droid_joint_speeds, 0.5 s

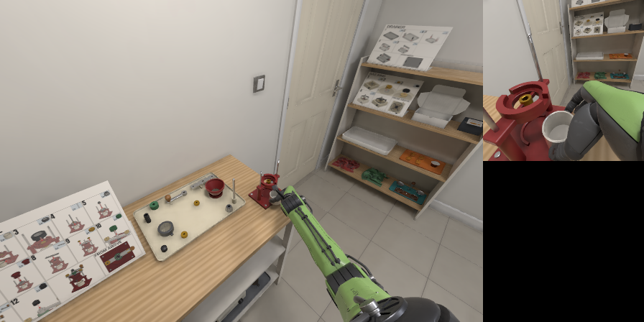R joints 15 31 70 -41 92, 609 -470 903, 62 17 -76, 27 -96 1, 35, tips 14 10 124, 15 76 125, 6 45 63, -10 43 56. Torso joints 812. Base. Camera 128 -40 1581, 71 -36 -61, -46 -89 0

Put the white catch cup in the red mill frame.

[0.13, -0.06, -0.19, 0.09, -0.13, 0.79, 0.000, 0.000, 0.000, 0.000, 0.000, 0.000, 0.000, 0.000, 0.000, 0.000, 0.000, 0.000, 0.000, 0.000, 0.000, 0.000]
